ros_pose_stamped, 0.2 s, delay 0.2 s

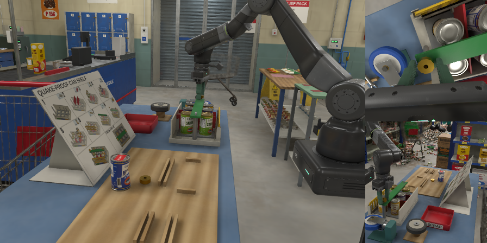R 535 -426 138, 0 0 -100, 25 97 0, 40. Base. Camera 487 913 419, 9 -95 -29, -99 -11 4
pose: {position: {x: 0.5355, y: -0.4261, z: 0.1381}, orientation: {x: -0.126, y: -0.992, z: 0.000, w: 0.000}}
gripper: {position: 0.0399}
base: {forward: 0.0000, left: 0.0000, turn_left: 0.000}

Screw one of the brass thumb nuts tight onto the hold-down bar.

pose: {position: {x: 0.5344, y: -0.4266, z: 0.1385}, orientation: {x: 0.063, y: -0.998, z: -0.001, w: -0.003}}
gripper: {position: 0.0386}
base: {forward: -0.0001, left: -0.0002, turn_left: 0.000}
